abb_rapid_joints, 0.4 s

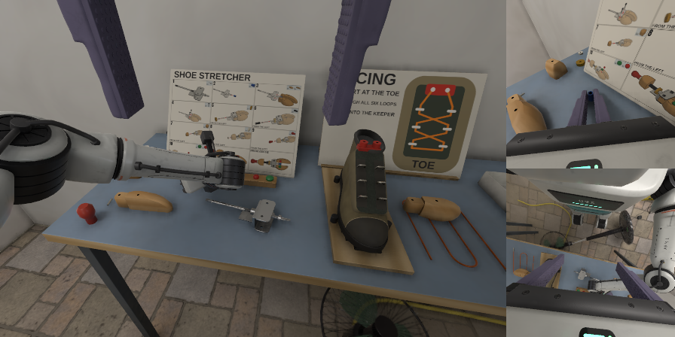R joints 156 1 -106 69 -24 104 -113, 303 34 377, 0 0 -100, 0 100 0, 128. L joints 96 12 -123 73 48 -84 -61, 682 242 19, 60 62 -50, 72 -70 0, 15. Torso joints 240. Base. Head 4 36. Camera 158 7 426, 81 6 -58, 8 -100 0
T_ROB_R: MoveAbsJ [155.8,0.8,-105.6,68.5,-24.2,104.0,-113.3], vmax, fine, tool0;
T_ROB_R: g_MoveTo 128.0;
T_ROB_L: MoveAbsJ [95.7,12.3,-122.7,72.8,47.5,-84.5,-60.7], vmax, fine, tool0;
T_ROB_L: g_MoveTo 15.1;
Set_torso [240.0];
Set_base [0.0,0.0,0.0];
Set_head [4.3,35.5];

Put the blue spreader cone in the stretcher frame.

T_ROB_R: MoveAbsJ [155.9,0.9,-105.6,68.6,-24.2,103.9,-113.3], vmax, fine, tool0;
T_ROB_L: MoveAbsJ [98.6,13.1,-118.7,72.8,53.2,-86.1,-65.3], vmax, fine, tool0;
T_ROB_L: g_MoveTo 0.0;
Set_base [-0.2,0.0,0.0];
